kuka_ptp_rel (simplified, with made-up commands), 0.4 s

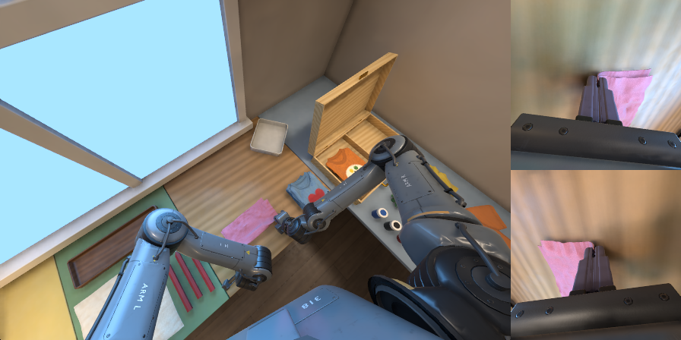R joints 59 44 -132 121 -2 -62 19, 268 -164 21, 40 9 -91, -89 -21 -41, 2. L joints 63 -9 -136 107 -83 -53 148, 219 56 22, 40 9 -91, 89 20 41, 2. Torso joints 516. Base. Head -25 67. Camera 213 -24 845, 36 -17 -92, -42 -91 0

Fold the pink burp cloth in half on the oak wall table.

R: PTP_REL {A1 -2.30, A2 1.81, A3 4.81, A4 0.06, A5 -3.16, A6 0.30, A7 -0.92}
R: GRIP(23.6)
L: PTP_REL {A1 1.08, A2 0.80, A3 0.52, A4 0.67, A5 0.55, A6 0.36, A7 -1.04}
L: GRIP(26.4)
